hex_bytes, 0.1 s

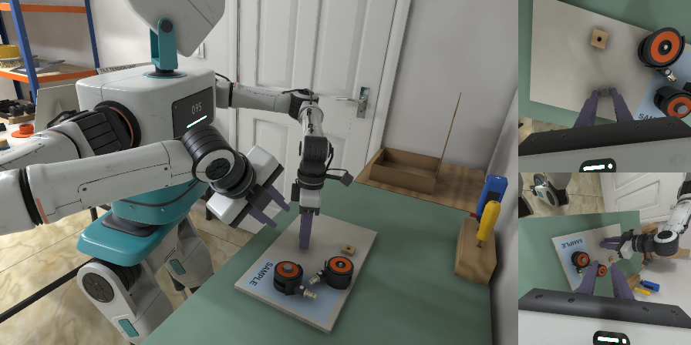R 48 356 563, 43 71 56, 61 -69 40, 30. L 141 538 729, 0 100 0, -12 0 -99, 33. Base. Camera 1372, 2 43 90, 100 -4 0

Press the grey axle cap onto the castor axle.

800800800800800800C33800800800800800800BEB800800800
